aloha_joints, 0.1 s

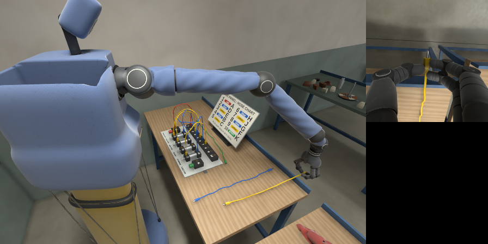R joints -37 92 -66 47 16 43 -99, 28 -1192 892, -1 0 -100, -94 -35 1, 5, tips 0 -16 158, 15 13 160, -15 9 161. Torso joints 924. Base. Camera -722 -425 1847, 82 -1 -57, -3 -100 -2
[-0.639, 1.598, -1.145, 0.817, 0.286, 0.750, -1.722, 0.03, 0.000, -0.016, 0.158, 0.015, 0.013, 0.160, -0.015, 0.009, 0.161, 0.924, 0.000, 0.000, 0.000]

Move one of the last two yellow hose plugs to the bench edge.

[-0.640, 1.599, -1.146, 0.818, 0.288, 0.748, -1.721, 0.19, 0.000, -0.028, 0.160, 0.015, 0.026, 0.160, -0.015, 0.026, 0.160, 0.924, 0.000, 0.000, 0.000]
